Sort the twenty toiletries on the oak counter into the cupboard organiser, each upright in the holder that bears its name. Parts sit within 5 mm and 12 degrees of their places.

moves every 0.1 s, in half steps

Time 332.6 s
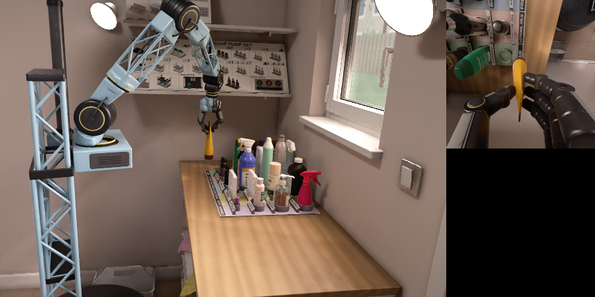C514 R485596718495598520401498485013t500480675i530513678m500517678r470513678e455465612

R595524508
R578548507
R545550504
R518536501502500498500
R502518500
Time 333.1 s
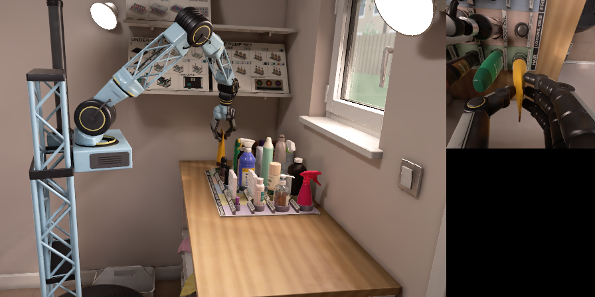C514 R499606720493598520401496484013t500480675i530513678m500517678r470513678e467477615

hold
R498502498t500516494m500489496
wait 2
R500498500
hold
R498504500
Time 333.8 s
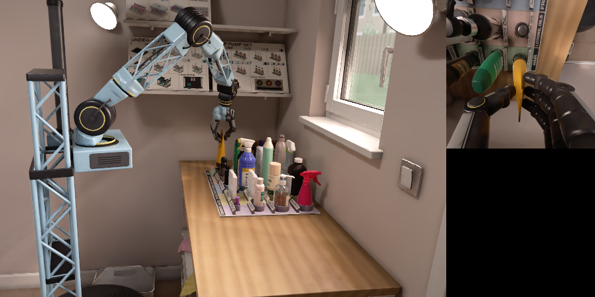C514 R499607720494598520401497485013t500480675i530513678m500516678r470513678e467477615

R498512498500498502500
R498520498
R500522500500500500500
R498526500
R498526500
